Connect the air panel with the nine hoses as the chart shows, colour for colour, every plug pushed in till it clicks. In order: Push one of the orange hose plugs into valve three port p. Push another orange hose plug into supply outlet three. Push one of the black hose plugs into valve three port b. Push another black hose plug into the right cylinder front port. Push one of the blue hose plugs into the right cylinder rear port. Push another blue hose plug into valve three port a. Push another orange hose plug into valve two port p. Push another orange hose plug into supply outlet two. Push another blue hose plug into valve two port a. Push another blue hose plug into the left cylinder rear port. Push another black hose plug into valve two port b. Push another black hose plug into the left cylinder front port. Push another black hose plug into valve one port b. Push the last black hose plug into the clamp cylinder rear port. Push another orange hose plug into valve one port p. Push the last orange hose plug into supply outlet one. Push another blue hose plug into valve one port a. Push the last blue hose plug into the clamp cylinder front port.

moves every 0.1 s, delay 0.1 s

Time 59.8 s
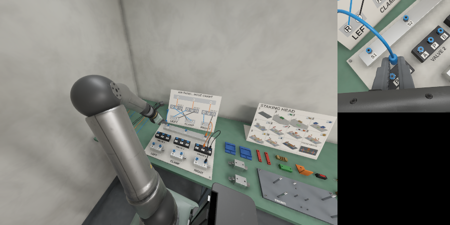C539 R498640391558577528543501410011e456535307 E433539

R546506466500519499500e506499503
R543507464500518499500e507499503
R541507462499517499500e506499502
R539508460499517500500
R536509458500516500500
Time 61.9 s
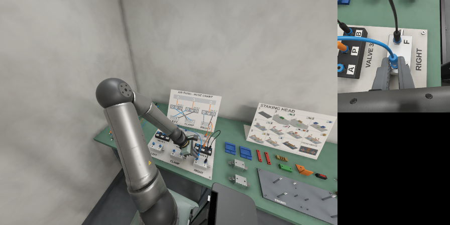C539 R542662343563576486478500402011e458544325 E433539

R500508500
R500509500
R500510500
R500511500
R500511501
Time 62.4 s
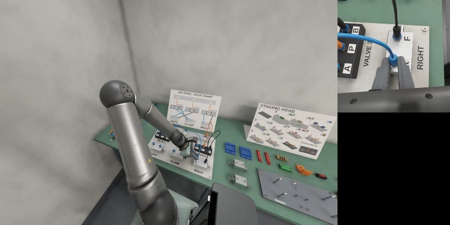C539 R542666343564576486478500402011e456549330 E433539

R500511501
R500509501
hold
hold
R500505501
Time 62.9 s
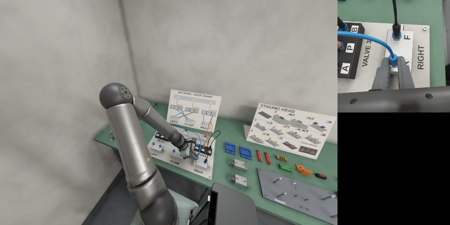C539 R542667343565575485478500402011e455550332 E433539

R500502501
R500500501
R500499501
hold
hold
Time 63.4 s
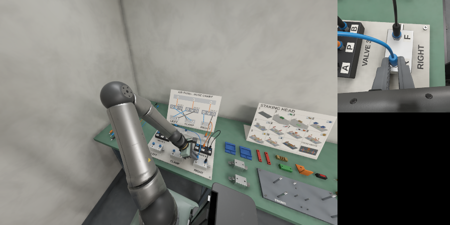C539 R542667343563576486478500402011e456549330 E433539

R500499501501500500513
R500500501
hold
hold
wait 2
R495492503
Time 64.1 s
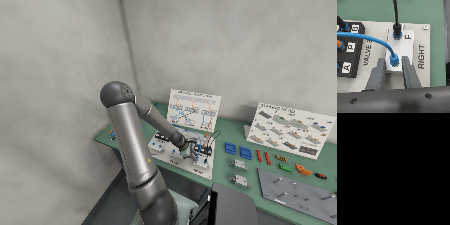C539 R542667343563576486478500402024e456549330 E433539

R488483508500501501500
R482478520501505507500
R480477533503509514503
R482481542506511520500
R484488546509511524500
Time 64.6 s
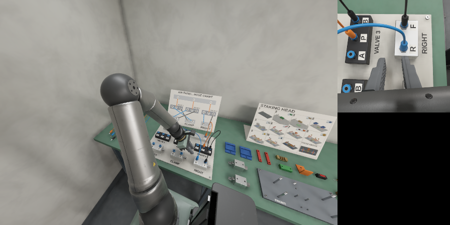C539 R534657354550585484469500405027e472536318 E433539

R487492548510511526500
R490494547512511526503
R491495547514511526500
R493495547514511526500
R495496548515510526500
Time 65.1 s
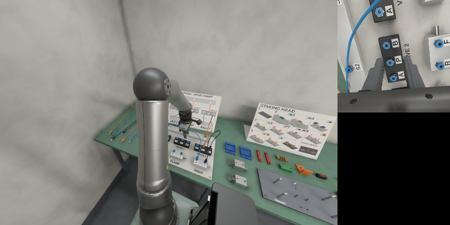C539 R528652380502600499450500414030e492536322 E433539

R495497548517508526504
R496500549518506525500
R496504550518504524500
R494511550519502524500
R491517547518501524500e548535522
